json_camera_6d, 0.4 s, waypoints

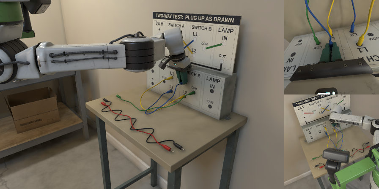R 196 -67 1051, 28 77 57, -63 -30 72, 11. Base. Camera 499, -2 -92 -40
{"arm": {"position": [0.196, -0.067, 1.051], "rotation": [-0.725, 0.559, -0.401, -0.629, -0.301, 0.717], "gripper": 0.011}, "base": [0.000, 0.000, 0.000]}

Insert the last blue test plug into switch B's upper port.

{"arm": {"position": [0.196, -0.065, 1.051], "rotation": [-0.725, 0.561, -0.400, -0.629, -0.302, 0.717], "gripper": 0.026}, "base": [0.000, 0.000, 0.000]}
